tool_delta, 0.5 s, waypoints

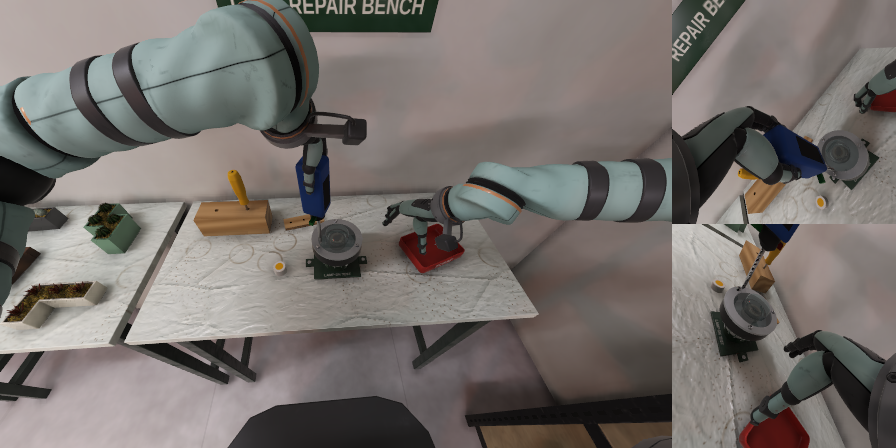R 150 383 310, 0 100 0, -61 0 79, 81, tips 13 -10 103, 18 89 104, 3 90 105. L -29 232 307, 5 100 -1, -10 -1 -100, 36, tips 6 -13 104, 19 -60 106, 5 -64 105. Base. Head -4 40. Camera 534, 1 75 66, 100 -1 0

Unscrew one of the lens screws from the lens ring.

R500496499499500500500 L576488500500499496485t504467490i497519493m500511498 B500500500 E500500
